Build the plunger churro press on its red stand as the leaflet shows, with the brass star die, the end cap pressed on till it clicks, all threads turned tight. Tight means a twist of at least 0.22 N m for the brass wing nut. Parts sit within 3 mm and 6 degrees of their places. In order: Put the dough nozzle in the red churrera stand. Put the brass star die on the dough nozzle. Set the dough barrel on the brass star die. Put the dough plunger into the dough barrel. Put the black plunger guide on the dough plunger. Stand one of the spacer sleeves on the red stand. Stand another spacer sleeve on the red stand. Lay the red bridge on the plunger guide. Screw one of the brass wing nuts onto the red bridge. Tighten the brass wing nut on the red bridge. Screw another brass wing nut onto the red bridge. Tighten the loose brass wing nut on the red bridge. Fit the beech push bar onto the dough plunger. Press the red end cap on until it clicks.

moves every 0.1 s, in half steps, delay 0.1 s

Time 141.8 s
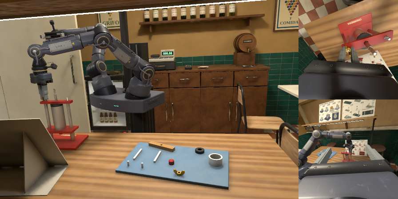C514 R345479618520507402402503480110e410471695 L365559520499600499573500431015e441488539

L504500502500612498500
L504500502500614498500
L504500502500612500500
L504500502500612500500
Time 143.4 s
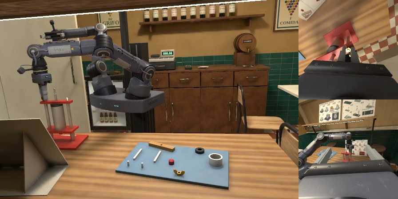C514 R345479618520507402402503480110e410471695 L366559520500600499436500577015e444499528

hold
L502498500500500500500
hold
L504498500500492500500
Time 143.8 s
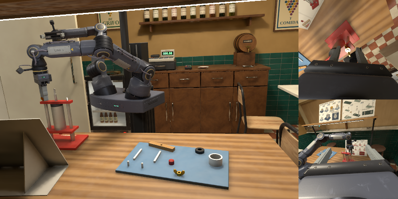C514 R345479618520507402402503480110e410471695 L365559520500600500440500580050e443499528

L504498500500454500500
L504498500500412502500
L502498502500392502500
L504498502500388500500
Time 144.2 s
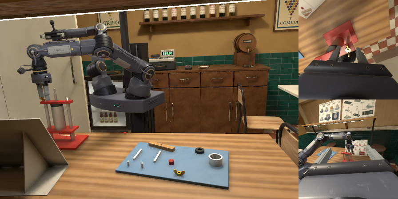C514 R345479618520507402402503480110e410471695 L366559520500600500412500547050e444497530

L502498500500386500500
L502498500500386500500e499492508
L504498500500386500500
L504500500500388502500
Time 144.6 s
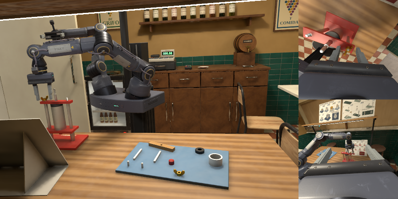C514 R345479618520507402402503480110e410471695 L365559520500600500406500466050e443494532

L502498500500386502500
L502496502500386500500
L504498502500386500500
L504500502500390500500
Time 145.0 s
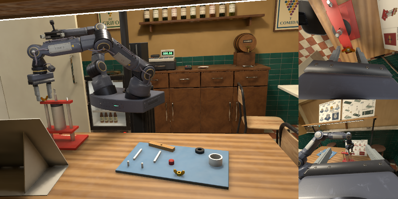C514 R345479618520507402402503480110e410471695 L365559520500600500462500407050e442491535

L504498500500386502500e497492510
L502496500500388502500
L502498500500388500500
L502498500500388500500
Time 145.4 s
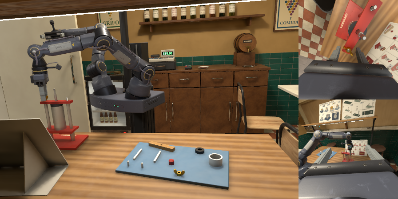C514 R345479618520507402402503480110e410471695 L366559520500600499544500410050e441489538

L502500502500390502500
L504498502500388502500
L504498502500388500500
L502498500500386500500
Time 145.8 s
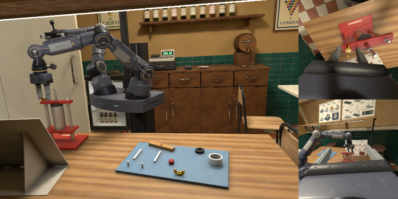C514 R345479618520507402402503480110e410471695 L366559520500600500596500472050e440486543

L502498500500386502500
L504498500500388502500e497492512
L504498502500386502500
L504500500500386500500
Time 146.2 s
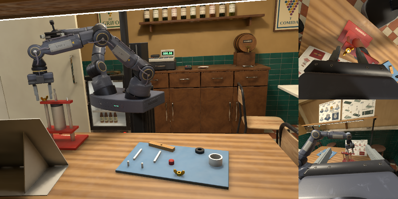C514 R345479618520507402402503480110e410471695 L365559520500600500585500553050e438485546

L502498500500390500500
L502498500500388502500
L504498502500386502500
L504498502500396500500
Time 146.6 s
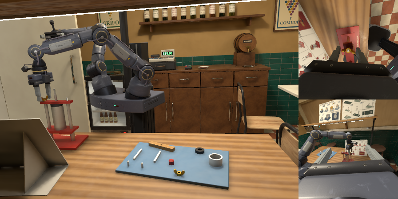C514 R345479618520507402402503480110e410471695 L365559520499600500518500598050e436483551

L502498502500432500500
hold
L504498500
L504498500500500500460
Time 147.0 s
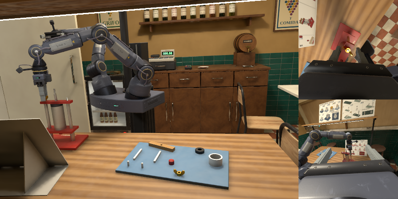C514 R345479618520507402402503480110e410471695 L365559520500600500478500597050e435483553

L504498500500500500460
L502498502500500500460
L502498502500502500460
L502500500500502500467
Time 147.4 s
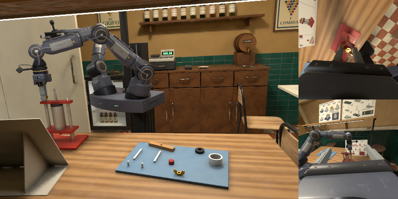C514 R345479618520507402402503480110e410471695 L365559520500600500478500597018e435483553

L502500502
hold
hold
hold
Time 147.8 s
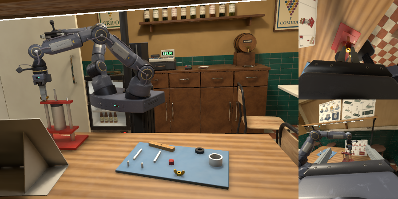C514 R345479618520507402402503480110e410471695 L365559520500600500478500598015e435483553

hold
L502500502500546500500
L502500502500592500500e512504477
L502500502500612500500
L502500502500612500500
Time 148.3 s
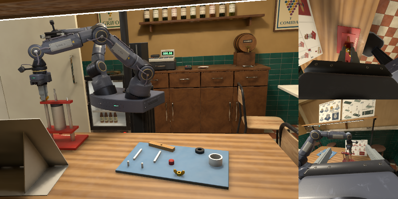C514 R345479618520507402402503480110e410471695 L365559520500600500530500595015e437484549

L502500502500616500500
L502500502500614500500
L502500502500614500500
L502500502500612500500
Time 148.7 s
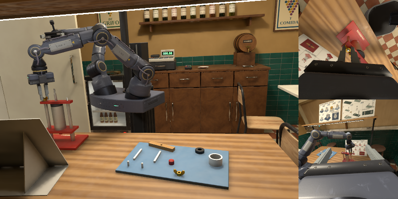C514 R345479618520507402402503480110e410471695 L365559520500600499591500542015e438485545

L502500502502616500500
L502500502500616500500
L502500502500614500500e508514475
L502500502500614500500
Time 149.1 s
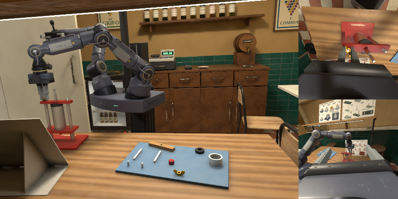C514 R345479618520507402402503480110e410471695 L365559520500600499592500460015e440487541

L502500502500614500500
L502500502500614500500
L502500502500614500500
L502500502500614500500
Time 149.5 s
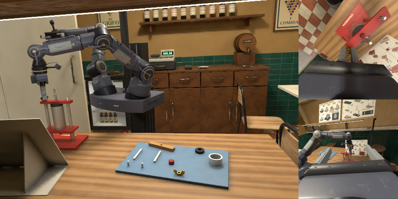C514 R345479618520507402402503480110e410471695 L365559520500600500531500405015e442489537

L502500502500612500500
L502500502500612500500
L502500502500612500500e505518482
L502500502500616500500
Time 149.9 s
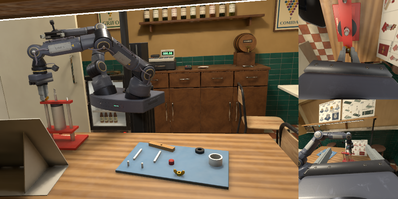C514 R345479618520507402402503480110e410471695 L365559520500600500451500413015e443492534

L502500502500614500500
L502500502500616500500
L502500502500614500500
L502500502500612500500
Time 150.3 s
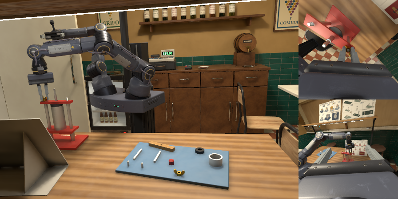C514 R345479618520507402402503480110e410471695 L365559520500600500402500479015e443495531

L502500502500612500500e503518484
L502500502500614500500
L502500502500612500500
L502500502500604500535
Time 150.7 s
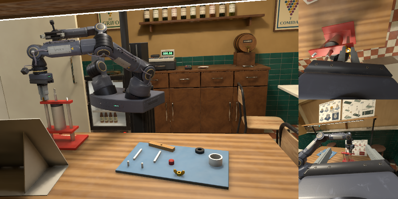C514 R345479618520507402402503480110e410471695 L366559520500600500419500559015e444498529

L502500502500566500500
L502500502500526500500
hold
hold
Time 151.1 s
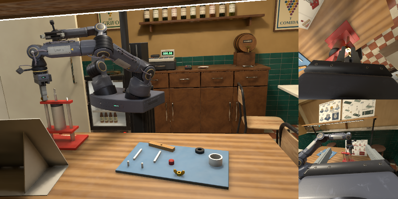C514 R345479618520507402402503480110e410471695 L365559520500600500440500580033e444499528

hold
hold
hold
L504498500500492500500
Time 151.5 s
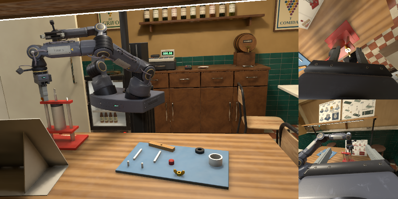C514 R345479618520507402402503480110e410471695 L365559520500600500439500580050e444499528

L504498500500454500500
L502498500500412502500
L502498502500390502500e498492506
L504498502500388500500
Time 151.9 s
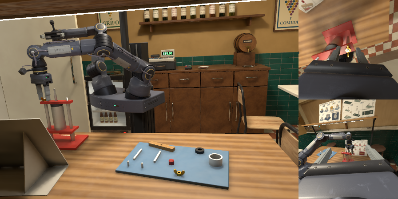C514 R345479618520507402402503480110e410471695 L365559520499600500407500537050e444497529

L504498500500388500500
L502496500500388500500
L502498502500390500500
L504498500500388500500
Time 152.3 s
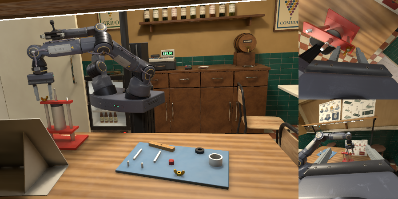C514 R345479618520507402402503480110e410471695 L365559520500600500410500456050e443494532

L504498500500386502500
L502498500500388502500e499490508
L502500502500388500500
L502500502500386500500
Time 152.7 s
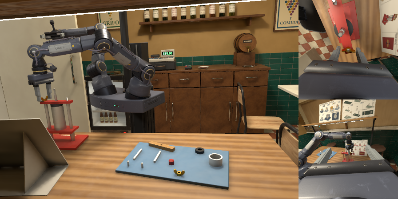C514 R345479618520507402402503480110e410471695 L365559520500600500473500404050e442491535

L504498502500388500500
L504498500500388500500
L502498500500386502500
L502498500500388502500
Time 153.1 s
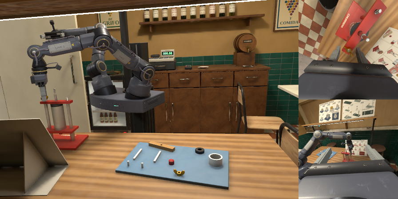C514 R345479618520507402402503480110e410471695 L365559520500600500554500416050e441489539

L504498500500390500500e497494512
L504498500500386500500
L504498502500386502500
L502498502500386502500
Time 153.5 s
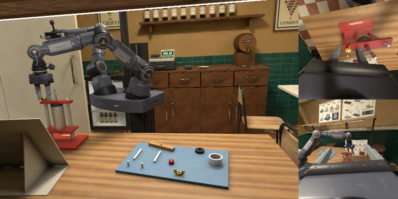C514 R345479618520507402402503480110e410471695 L365559520500600500598500482050e440487542

L504498500500386500500
L502498500500388500500
L502498502500390502500
L504498502500388502500
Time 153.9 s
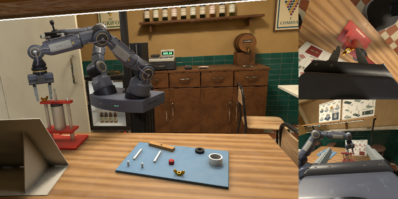C514 R345479618520507402402503480110e410471695 L365559520500600500579500562050e438485547

L504498500500388502500e495494514
L504498500500386500500
L502498500500388500500
L502498502500394500500
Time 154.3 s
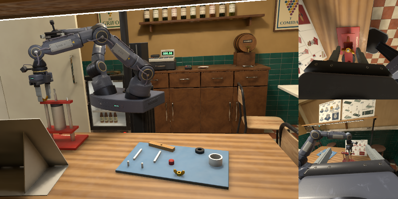C514 R345479618520507402402503480110e410471695 L365559520500600500507500600050e436484550

L502498502500434500500
L504498500500478500500
hold
L504500500500500502460
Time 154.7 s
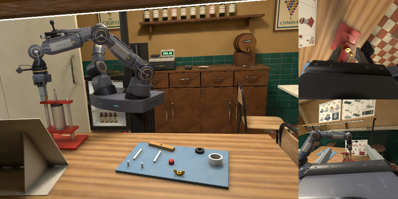C514 R345479618520507402402503480110e410471695 L365559520500600500477500597050e435483552

L504498502500500502460
L502498502500500500460
hold
L502498500498500500460
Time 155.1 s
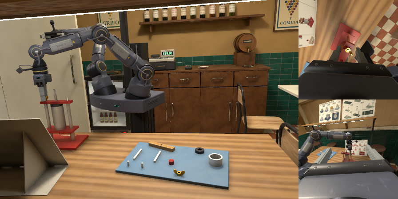C514 R345479618520507402402503480110e410471695 L365559520500600500477500597034e435483552

L504498500500500500466
hold
hold
hold
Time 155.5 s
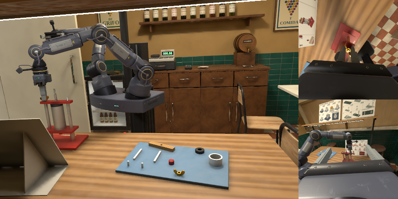C514 R345479618520507402402503480110e410471695 L365559520500600500477500597015e435483552

hold
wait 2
L502498502500548500500
L502498502500594500500
L502498502500614500500
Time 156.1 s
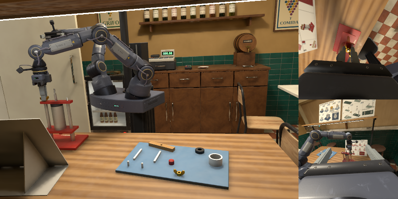C514 R345479618520507402402503480110e410471695 L365559520500600500510500599015e436484551

L504498502500612500500
L502498502500612500500e512506473
L502498502500614500500
L502498502502612500500
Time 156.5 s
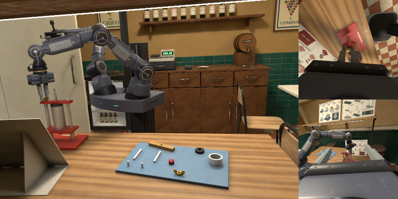C514 R345479618520507402402503480110e410470695 L365559520500600499581501559015e438485546

L502498502502614500500
L502498502502612500500
L502498502500614500500
L502498502500612500500
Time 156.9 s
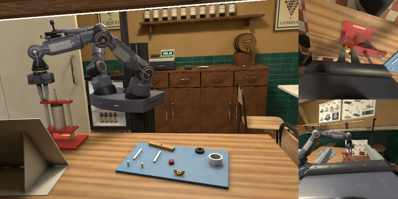C514 R345479618520507402402503480110e410470695 L365559520500600499598500479015e440486542

L502498502500612500500
L502498502500612500500
L502498502500614500500e506518477
L502498502500612500500
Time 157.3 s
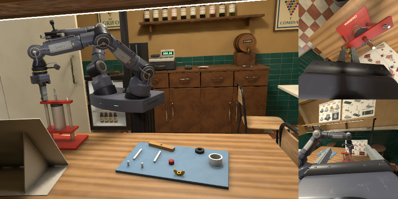C514 R345479618520507402402503480110e410471695 L365559520500600500551500414015e441489538

L502498502500614500500
L502498502500610500500
L502498502500614498500
L502500502500614498500
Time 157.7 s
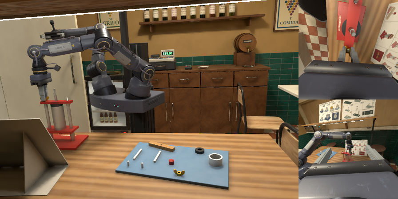C514 R345479618520507402402503480110e410471695 L366559520500600500469500405015e442492535

L502500502500612500500
L502500502500612500500
L502500502500614500500e505518482
L502500502500612500500
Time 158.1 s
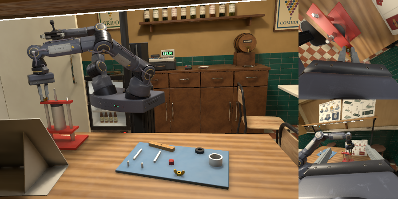C514 R345479618520507402402503480110e410471695 L365559520500600499409500459015e443494532

L502500502502612500500
L502500502502614500500
L502500502500614500500
L502500502500612500500
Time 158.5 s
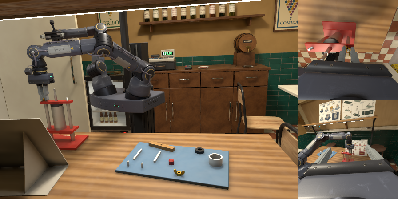C514 R345479618520507402402503480110e410471695 L365559520500600500408500540015e443497529

L502498502500606500535
L502498502500568500500e501512492
hold
L502498502500504500500
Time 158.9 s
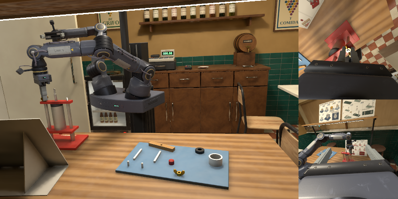C514 R345479618520507402402503480110e410471695 L365559520500600500440500580029e444499528

L504500500
L504500500
L504500500500492500500
L504498500500456500500
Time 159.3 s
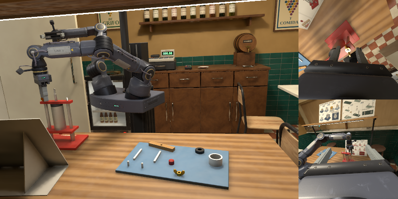C514 R345479618520507402402503480110e410471695 L365560520500600500438500579050e444499528

L502498500500418500500
L502498502500400502500
L502498502500396502500
L504498500500396500500e498492506
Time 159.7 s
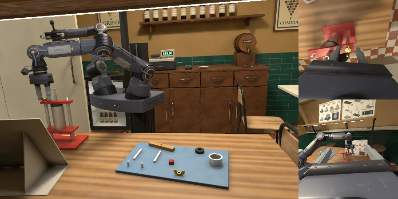C514 R345479618520507402402503480110e410471695 L365560520499600500402499522050e444496530

L504498500500396500500
L504498500500396500500
L502498502500396500500
L502498502500396500500
